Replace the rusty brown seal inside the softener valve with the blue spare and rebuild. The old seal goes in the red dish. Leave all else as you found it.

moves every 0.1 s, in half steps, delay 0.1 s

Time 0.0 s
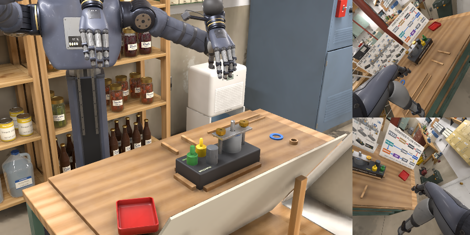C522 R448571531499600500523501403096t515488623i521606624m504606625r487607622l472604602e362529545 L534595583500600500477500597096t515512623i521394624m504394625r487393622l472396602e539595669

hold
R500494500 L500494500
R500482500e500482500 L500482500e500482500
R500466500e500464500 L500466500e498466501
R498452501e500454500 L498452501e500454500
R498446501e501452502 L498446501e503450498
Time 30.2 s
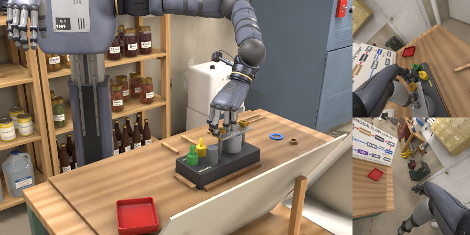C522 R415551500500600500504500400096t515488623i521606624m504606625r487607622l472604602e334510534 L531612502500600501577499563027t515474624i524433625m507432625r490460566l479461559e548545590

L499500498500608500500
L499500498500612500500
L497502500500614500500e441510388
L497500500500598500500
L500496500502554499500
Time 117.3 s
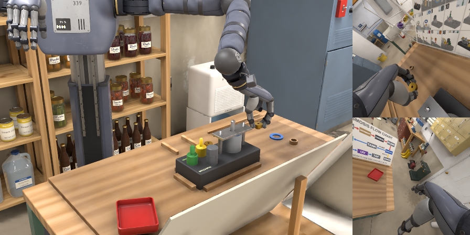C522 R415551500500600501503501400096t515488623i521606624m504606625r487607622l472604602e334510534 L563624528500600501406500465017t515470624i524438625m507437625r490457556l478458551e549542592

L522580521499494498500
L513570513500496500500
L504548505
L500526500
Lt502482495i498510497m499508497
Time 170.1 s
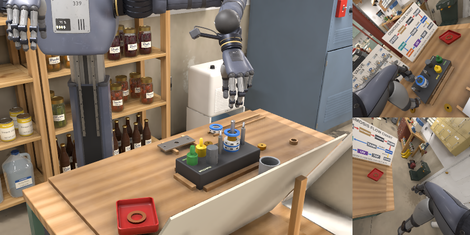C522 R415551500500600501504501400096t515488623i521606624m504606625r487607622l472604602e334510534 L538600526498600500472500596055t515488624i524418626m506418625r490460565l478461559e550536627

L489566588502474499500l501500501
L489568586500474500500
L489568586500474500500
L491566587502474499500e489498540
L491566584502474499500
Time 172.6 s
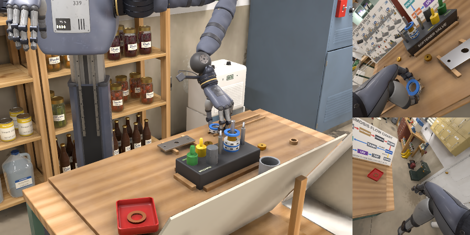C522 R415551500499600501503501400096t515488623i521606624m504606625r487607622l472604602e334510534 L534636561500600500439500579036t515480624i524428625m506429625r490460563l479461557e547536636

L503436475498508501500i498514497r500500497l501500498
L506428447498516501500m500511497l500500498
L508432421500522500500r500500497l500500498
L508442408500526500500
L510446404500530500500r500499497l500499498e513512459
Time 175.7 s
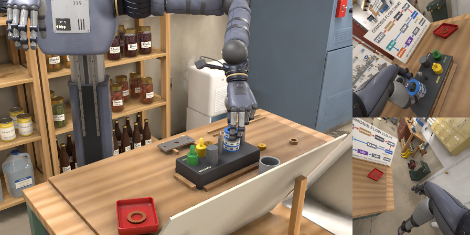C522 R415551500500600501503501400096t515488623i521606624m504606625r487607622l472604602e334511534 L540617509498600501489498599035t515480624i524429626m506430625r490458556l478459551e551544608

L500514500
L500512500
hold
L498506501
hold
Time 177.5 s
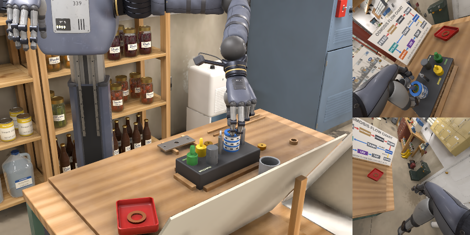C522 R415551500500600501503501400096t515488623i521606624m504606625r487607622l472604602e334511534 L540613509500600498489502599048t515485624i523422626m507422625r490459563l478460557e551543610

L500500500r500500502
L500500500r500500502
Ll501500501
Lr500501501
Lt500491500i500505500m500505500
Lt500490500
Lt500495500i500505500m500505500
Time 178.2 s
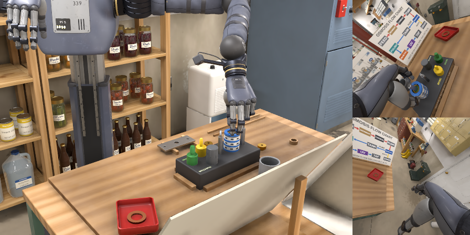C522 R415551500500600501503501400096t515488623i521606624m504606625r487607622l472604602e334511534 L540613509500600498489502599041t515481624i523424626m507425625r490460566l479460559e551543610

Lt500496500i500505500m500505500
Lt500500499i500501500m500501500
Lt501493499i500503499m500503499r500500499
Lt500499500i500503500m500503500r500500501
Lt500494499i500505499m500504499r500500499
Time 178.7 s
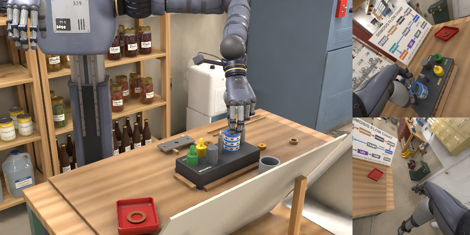C522 R415551500500600501503501400096t515488623i521606624m504606625r487607622l472604602e334511534 L540613509500600498489502599028t515474624i523430625m507430625r490460566l479460559e551543610

L500504500t501487497i499508499m499507498r500500497l500500498
L500510500t500501500i501500500m500500501r501500500l500501500
L500514500i501498501m500498501r500500501
L500514500t499509502i501496501r500500502
L498512501
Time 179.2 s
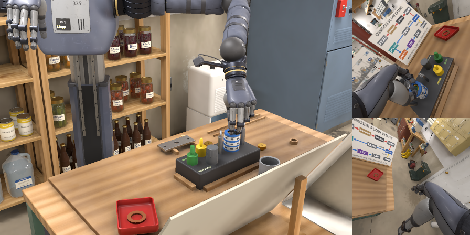C522 R415551500500600501503501400096t515488623i521606624m504606625r487607622l472604602e334510534 L540614508500600498489502599022t515471623i524433625m506434625r490460565l479461559e551543609

Lt500505501m500497501
Lt500506501
Lt500506502
Lt500507502m500496502
L501498502t500516501i500491500m500487501
L500478503t501528500i500483500m500476500
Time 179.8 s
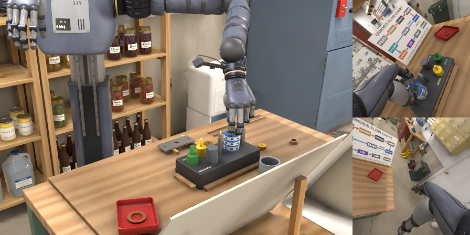C522 R415551500500600501503501400096t515488623i521606624m504606625r487607622l472604602e334511534 L540614508500600498489502599027t515473624i524432625m506432625r490460566l479461559e551543609

L504446499t501522499i500483500
L511420494500498500500t500509499m500491499
L523440481500492500500t500499500m500501500
L547498462501482502500
L564546449501476502500t500497500
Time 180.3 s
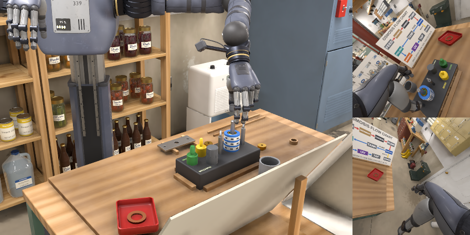C522 R415550501500600500503500400096t515488623i521606624m504606625r487607622l472604602e334511534 L544602506500600498485502599068t515496624i524413626m506412625r490460566l479461559e551543608

L570564444503476500500
L567566446502476499500t500499500e490526434
L562566453502476499500e486524432
L548560464499480498500
L528556480
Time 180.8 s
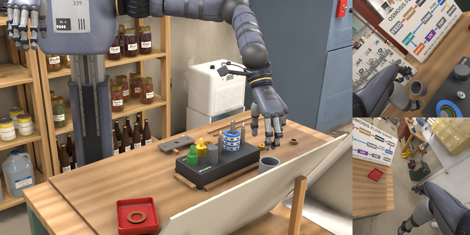C522 R415551500499600501504501400096t515488623i521606624m504606625r487607622l472604602e334510534 L561618492499600500464499593065t515493624i524413626m506413625r490460566l479461559e548550591

L512540493499496498500
L504518499
L500504500
hold
hold
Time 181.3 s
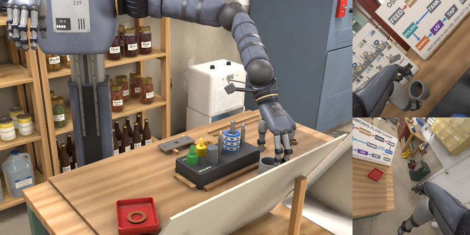C522 R415551500500600501503501400096t515488623i521606624m504606625r487607622l472604602e334510534 L563625490500600500461500592065t515493624i524413626m506413625r490460566l479461559e547552589

hold
L500514500t500496500i500504500m500504500
L501530502t500495500m500505500
L501536502i500504500m500505500
L500532500t500496500i500505500m500505500
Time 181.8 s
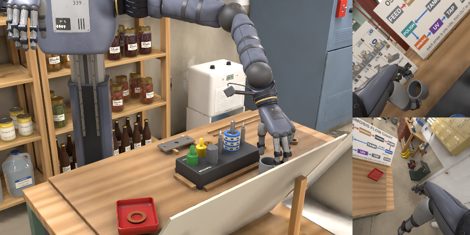C522 R415551500500600501503501400096t515488623i521606624m504606625r487607622l472604602e334510534 L563629490500600500461500592058t515490624i524417626m506417625r490460566l479461559e547554588

L500518500t500496500i500505500m500505500
Lt500496500i500505500m500505500
Lt500501500i500505500m501500500
Li500506500m500499500
L500500500t500492499i499503499m500504499r500500499
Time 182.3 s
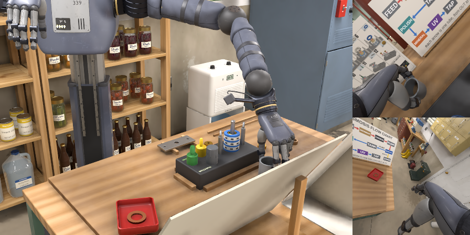C522 R415551500500600501503501400096t515488623i521606624m504606625r487607622l472604602e334510534 L563632490500600500461500592051t515488625i524423626m507421626r490460566l479461559e546555587

Lt501482498i499505499m499508498r500500497l501499498
Lt502475496i499508498m500511497
Li499510498r500500497l501499497
Lt501477496i499512498m500512497r500500497
Ll500500498
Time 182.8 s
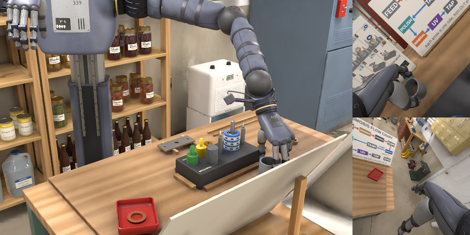C522 R415551500500600501503501400096t515488623i521606624m504606625r487607622l472604602e334510534 L563633490500600500461500592048t516486624i524423625m506422625r490460562l479460556e546555587

Lr500500497l500500498
hold
Lr500499497l500499498
L498496501
L498480501r500499498l500499498
L497456503
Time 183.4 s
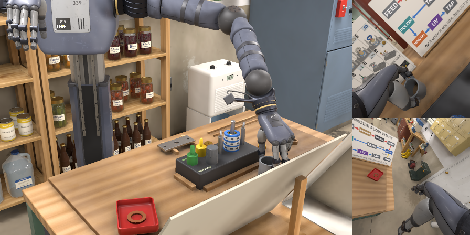C522 R415551500500600501503501400096t515488623i521606624m504606625r487607622l472604602e334510534 L563631490500600500461500592047t515486624i524424625m506423625r490459558l478459553e546554588

L488432510r500499498l500499498
L477416519
L464412526
L457414532t502477496r499499499
L454416535
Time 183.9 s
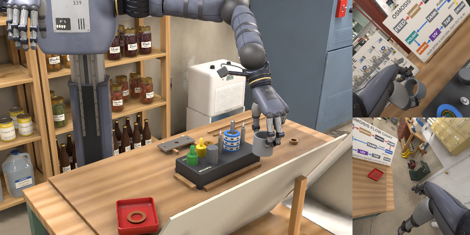C522 R415551500500600501503501400096t515488623i521606624m504606625r487607622l472604602e334510534 L556610496500600499461501592047t515486624i524424625m506423625r490458556l478458551e550547598

L454416535
L454416535
L454424535
L452454536
L452492536
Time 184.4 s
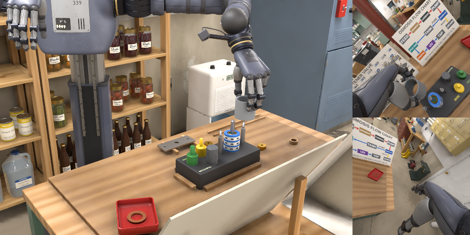C522 R415551500500600501503501400096t515488623i521606624m504606625r487607622l472604602e334510534 L544591505500600499461501592047t515486624i524424625m506423625r490458556l478458551e551541607

L469542522
L488576510
L498576501501500502500
L500554500
L500528500
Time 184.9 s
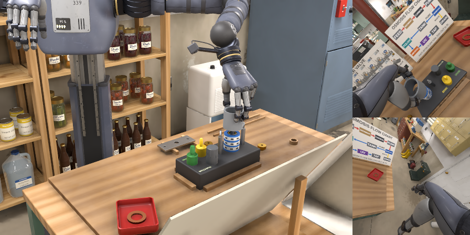C522 R415551500499600501504501400096t515488623i521606624m504606625r487607622l472604602e334510534 L540606508500600500461500592047t515486624i524424625m506423625r490458556l478458551e551542608

hold
hold
hold
L500506500
L498510501
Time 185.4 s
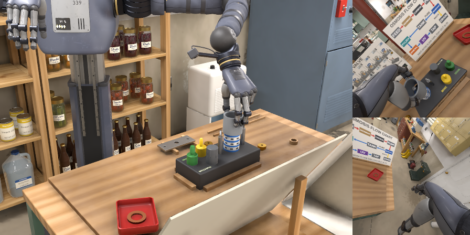C522 R415551500500600501503501400096t515488623i521606624m504606625r487607622l472604602e334510534 L540607508500600500461500592047t515486624i524424625m506423625r490458556l478458551e551543608

L498512501
L497510500
L500506500
L500502500
hold
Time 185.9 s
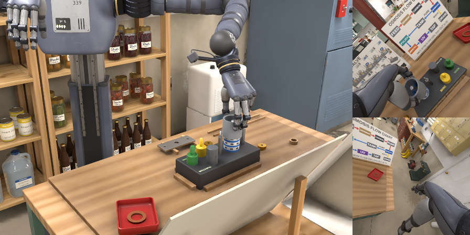C522 R415551500500600501503501400096t515488623i521606624m504606625r487607622l472604602e334510534 L540609508500600500461500592047t515486624i524424625m506423625r490458556l478458551e551543607

hold
L500514500
L500530500
L498542501
L500542500
L500534500
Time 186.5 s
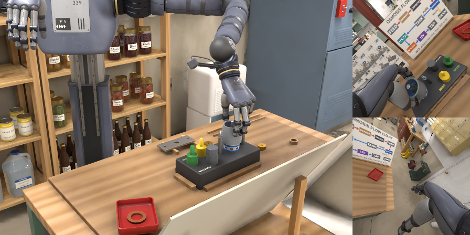C522 R415551500500600501503501400096t515488623i521606624m504606625r487607622l472604602e334510534 L540616508500600500461500592047t515486624i524424625m506423625r490458556l478458551e551545606

L500522500
L498510501
hold
hold
hold
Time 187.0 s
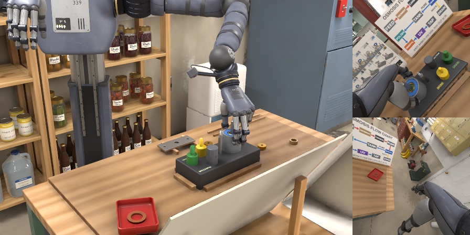C522 R415551500500600501503501400096t515488623i521606624m504606625r487607622l472604602e334510534 L540620508500600500461500592047t515486624i524424625m506423625r490458556l478458551e551545605

L500500500t502482497i499508499m500508498
Lt500494500i499503500m500503500
L500498500t500501500i500499500m500499500
L500494500t500502500i500498500m500498500
L500472500t500503500i500497500m500497500
L500446500t500504500i500496500m500496500
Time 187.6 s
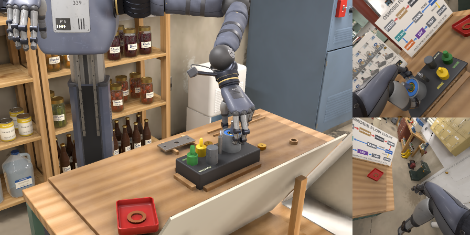C522 R415551500500600501503501400096t515488623i521606624m504606625r487607622l472604602e334510534 L540618508500600500461500592053t515489624i524421625m506420625r490458556l478458551e551545606

L500416500
L495400504t500501500i500497500r500500503l500501503
L479410519500496500500t500499500r500501503
L459438535502492499500r500502507l501502506
L445494550503488500500r500500504l500501504
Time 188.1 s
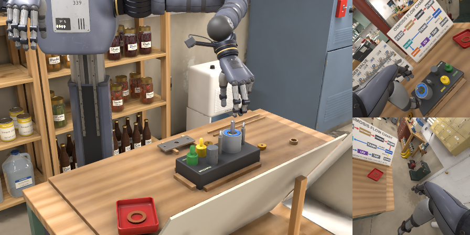C522 R415551500500600501503501400096t515488623i521606624m504606625r487607622l472604602e334510534 L535597512500600500458500591058t515491624i524417625m506417625r490459559l478460554e551540611

L437546556501486502500r500501503l500500503
L435574560500486500500r500500502l500500502
L437578559500486500500r500500502
L437576556500488500500r500500502
L437576556501488502500r500500502l501500501
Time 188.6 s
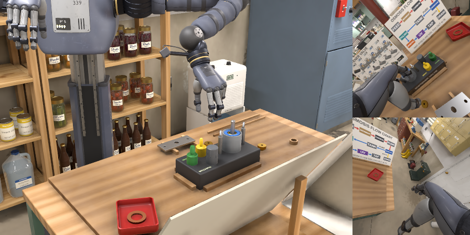C522 R415551500500600501503501400096t515488623i521606624m504606625r487607622l472604602e334510534 L519613528500600500447500585058t515490624i524417625m506417625r490459564l478460558e551541612

L439578555501486502500
L443578551500488500500
L461570534500492500500r500501501l500501501e496534460
L481556518
L495530504500498500500
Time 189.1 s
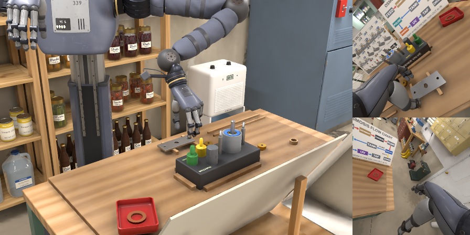C522 R415551500500600501503501400096t515488623i521606624m504606625r487607622l472604602e334510534 L507632538500600500440500580058t515490624i524417625m506417625r490460566l478461560e550549603

hold
hold
hold
hold
hold
L500500497
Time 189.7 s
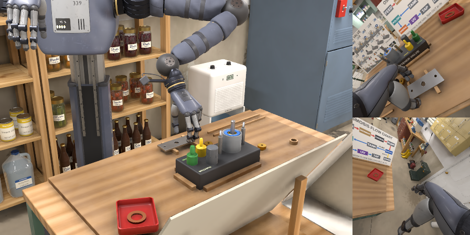C522 R415551500500600501503501400096t515488623i521606624m504606625r487607622l472604602e334510534 L507633538500600500440500580058t515490624i524417625m506417625r490460566l478461560e550550602

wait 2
L500498500
hold
L500500500t500496500i500504500m500504500
L501510502t500495500i500505500m500505500
L500518503500502500500i500505500m500505500
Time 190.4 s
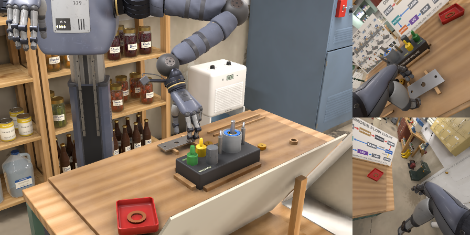C522 R415551500500600501503501400096t515488623i521606624m504606625r487607622l472604602e334510534 L507634538500600500440500580052t516487625i524420625m506420625r490460566l478461560e550550602

L498520501t499496500i500505500m500505500
L498518501t499496500i500505500m500505500
L501512502t500496500i500505500m500505500
Lt500496500i500505500m500505500
Lt501500500i499500500m501500500
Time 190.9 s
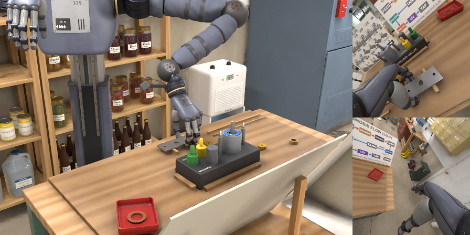C522 R415551500500600501503501400096t515488623i521606624m504606625r487607622l472604602e334510534 L507638538500600500440500580041t515484625i524427626m506427625r490460566l478461560e550552601

Lt501486498i499506499m500505499r500500499l501499499
Lt502473493i498512497m500511496r500500497l501500497
Lt503464489i498518496m499517494l501500497
L500498500i498518495r500500497l501500497
L500480500t503465489i498520495m499519494r500500497l501499497
L505458496
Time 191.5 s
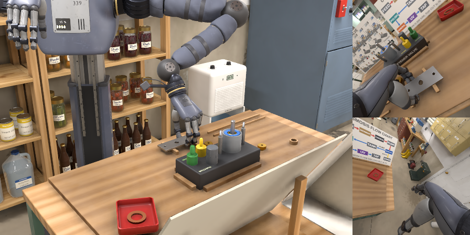C522 R415551500500600501503501400096t515488623i521606624m504606625r487607622l472604602e334510534 L507636538500600500440500580038t515481624i523428625m506428625r490460562l479461556e550551602

L521436485r500500497l500500498
L538426474t503464488i498518495m499517494r500499497l500500498
L554424465
L560428459r500499498l500499498
L563430457
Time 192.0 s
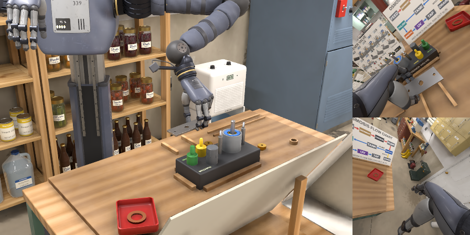C522 R415551500500600501503501400096t515488623i521606624m504606625r487607622l472604602e334510534 L518618531500600500440500580038t515481624i523428625m506428625r490459558l479460553e551543611

L563432457
L563432457r500499499l500499499
L564430459
L564432459
L564442459i499518495r499499499
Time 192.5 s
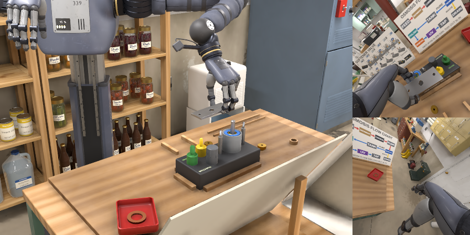C522 R415551500500600501503501400096t515488623i521606624m504606625r487607622l472604602e334510534 L535600520500600500440500580038t515481624i523428625m506428625r490458557l478459551e551540614

L560480459
L554520465
L532542479
L512544493
L500526500
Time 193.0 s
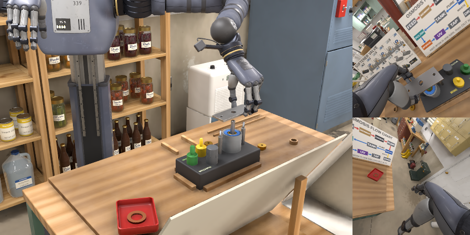C522 R415551500499600501503501400096t515488623i521606624m504606625r487607622l472604602e334510534 L546603513500600500440499580038t515481624i524428625m506428625r490458556l478458551e551542610

L498508501
hold
hold
hold
hold
hold
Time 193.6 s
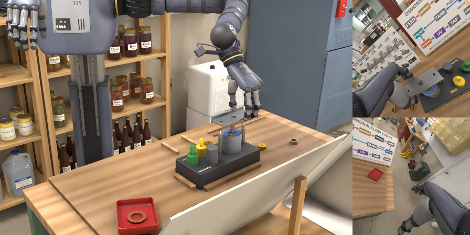C522 R415551500500600501503501400096t515488623i521606624m504606625r487607622l472604602e334510534 L546605513500600500440500580038t515481624i524428625m506428625r490458556l478458551e551542610

L497498503
hold
hold
L500500500t502464488r500499499
hold
L500504500498498501500
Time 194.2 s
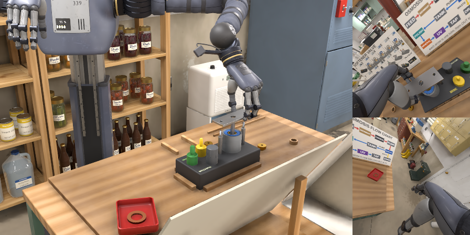C522 R415551500500600501503501400096t515488623i521606624m504606625r487607622l472604602e334510534 L546605513500600500440500580038t514481624i524428625m506428625r490457556l478458551e551542610

L500514500495498504500
L500522503495498504500
L501522502
L500522500
L500522500
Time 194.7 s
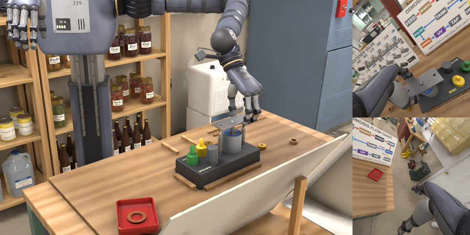C522 R415551500500600501504501400096t515488623i521606624m504606625r487607622l472604602e334510534 L546609513498600498439501579038t514481624i524428625m506428625r490457556l478458551e551542610

L498516501
L498508501
hold
hold
hold
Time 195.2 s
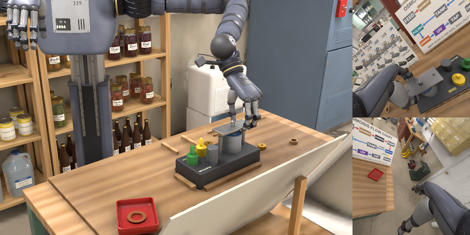C522 R415551500500600501503501400096t515488623i521606624m504606625r487607622l472604602e334510534 L546612513498600498439501579038t514481624i524428625m506428625r490457556l478458551e551542610

L500508500
L500516500
L498518501
L500512500
L500506500
